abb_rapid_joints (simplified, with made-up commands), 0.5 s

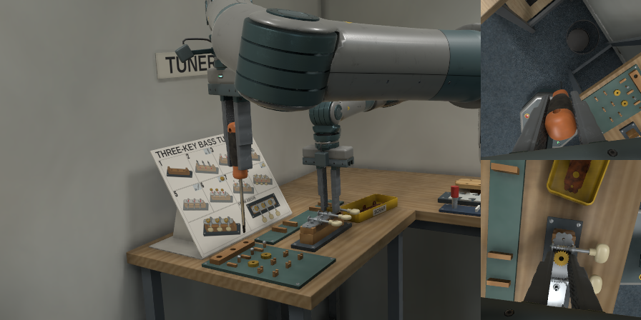R joints 78 38 -92 118 -103 88 -2, 509 -164 72, -1 -3 -100, -99 14 0, 23. L joints 97 63 -79 118 101 -104 110, 502 349 300, -1 -1 -100, 80 -59 0, 33. Torso joints 787. Base. Camera 67 1153 475, 47 -86 -19, -88 -46 -6
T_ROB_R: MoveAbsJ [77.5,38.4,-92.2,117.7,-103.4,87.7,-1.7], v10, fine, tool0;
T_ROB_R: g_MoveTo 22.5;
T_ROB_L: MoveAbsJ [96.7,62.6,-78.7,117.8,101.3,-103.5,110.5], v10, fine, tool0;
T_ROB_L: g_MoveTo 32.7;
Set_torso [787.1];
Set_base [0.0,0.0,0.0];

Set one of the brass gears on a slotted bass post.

T_ROB_R: MoveAbsJ [77.0,39.5,-91.7,118.4,-103.7,86.3,-2.2], v10, fine, tool0;
T_ROB_R: g_MoveTo 0.0;
T_ROB_L: MoveAbsJ [96.7,62.5,-78.7,117.7,101.2,-103.6,110.5], v10, fine, tool0;
T_ROB_L: g_MoveTo 22.9;
Set_base [0.1,-0.1,0.0];
